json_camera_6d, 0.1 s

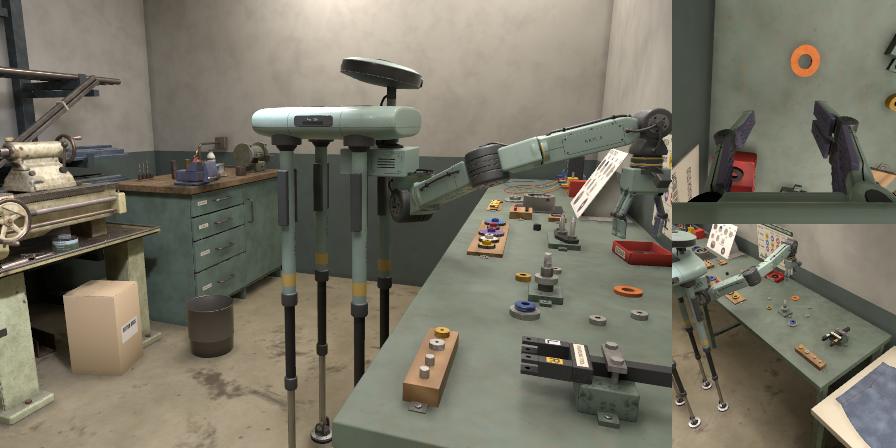R 707 16 1158, 0 98 20, -100 -1 8, 73. Base. Camera 1241, 0 -98 -20
{"arm": {"position": [0.707, 0.016, 1.158], "rotation": [-0.080, 0.201, -0.976, -0.997, -0.012, 0.079], "gripper": 0.073}, "base": [0.000, 0.000, 0.000]}

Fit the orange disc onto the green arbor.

{"arm": {"position": [0.676, 0.048, 1.122], "rotation": [0.172, 0.199, -0.965, -0.985, 0.030, -0.170], "gripper": 0.073}, "base": [0.000, 0.000, 0.000]}
